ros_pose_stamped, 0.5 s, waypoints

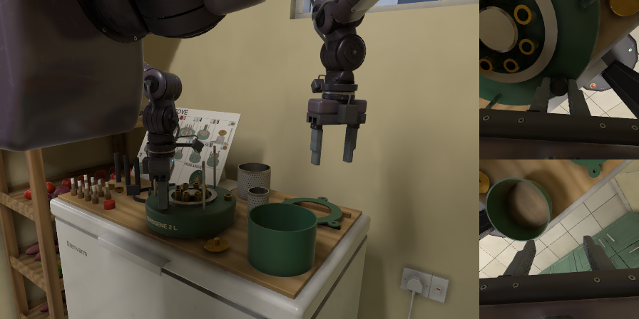R 456 -325 242, 0 0 -100, 74 -68 0, 69. L 375 61 95, 0 0 -100, -84 -54 0, 24. Base. Camera -220 -451 407, 86 44 -25, 46 -89 2
right_pose: {position: {x: 0.4559, y: -0.3254, z: 0.2424}, orientation: {x: -0.915, y: -0.403, z: 0.000, w: 0.003}}
right_gripper: {position: 0.0692}
left_pose: {position: {x: 0.3746, y: 0.0610, z: 0.0951}, orientation: {x: -0.877, y: 0.480, z: 0.000, w: 0.003}}
left_gripper: {position: 0.0244}
base: {forward: 0.0000, left: 0.0000, turn_left: 0.000}

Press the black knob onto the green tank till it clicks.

right_pose: {position: {x: 0.4554, y: -0.3253, z: 0.2428}, orientation: {x: -0.915, y: -0.403, z: 0.000, w: 0.002}}
left_pose: {position: {x: 0.3743, y: 0.0609, z: 0.0854}, orientation: {x: -0.877, y: 0.480, z: 0.000, w: 0.003}}
left_gripper: {position: 0.0000}
base: {forward: -0.0001, left: 0.0001, turn_left: 0.000}
